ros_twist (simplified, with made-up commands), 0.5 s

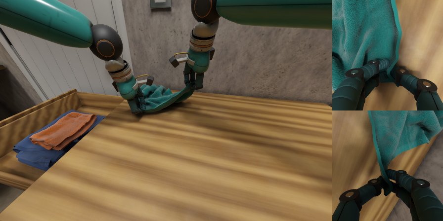R 598 -47 902, 41 0 -91, 85 38 38, 0, tips 0 -8 145, 12 4 147, -12 3 147. L 547 145 822, 30 -13 -95, -95 -13 -28, 0, tips 0 11 146, 12 -4 147, -12 -4 148. Base. Head 6 34. Camera 196 9 1060, 82 8 -56, 10 -99 0

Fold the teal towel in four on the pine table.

right_twist: {linear: {x: -0.049, y: -0.039, z: 0.087}, angular: {x: 0.25, y: 0.09, z: -0.10}}
right_gripper: {position: 0.000}
right_thumb: {thumb_x: 0.000, thumb_y: 0.000, thumb_z: 0.000}
right_index: {index_x: 0.000, index_y: 0.000, index_z: 0.000}
right_middle: {middle_x: 0.000, middle_y: 0.000, middle_z: 0.000}
left_twist: {linear: {x: -0.027, y: -0.014, z: 0.115}, angular: {x: -0.01, y: -0.07, z: -0.01}}
left_gripper: {position: 0.000}
left_thumb: {thumb_x: 0.000, thumb_y: 0.000, thumb_z: 0.000}
left_index: {index_x: 0.000, index_y: 0.000, index_z: 0.000}
left_middle: {middle_x: 0.000, middle_y: 0.000, middle_z: 0.000}
cmd_vel: {linear: {x: 0.000, y: 0.000}, angular: {z: 0.000}}
head: {pan: 0.00, tilt: 0.00}
